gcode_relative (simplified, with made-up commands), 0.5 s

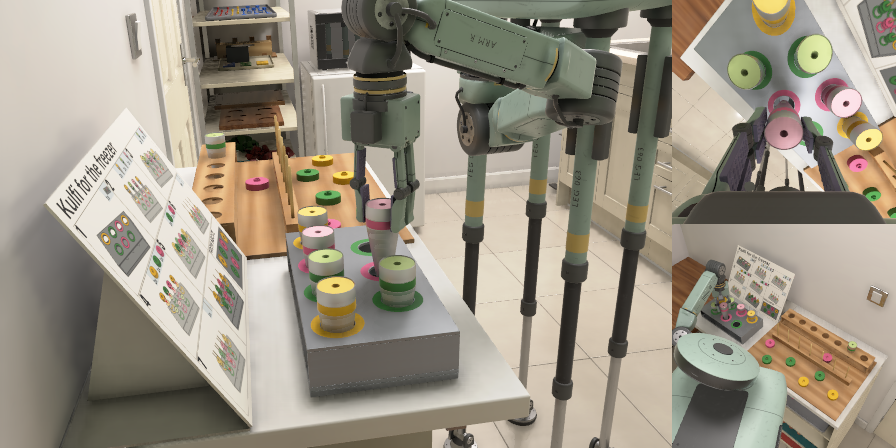R 721 237 1010, 0 0 -100, 37 -93 0, 43. Base. Camera 1209 808 1296, -54 -75 -37, -80 60 -4

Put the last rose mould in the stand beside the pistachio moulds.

G91 G1 X0.1 Y-0.1 Z-40.8 A0.0 B0.0 C0.0 S37.6
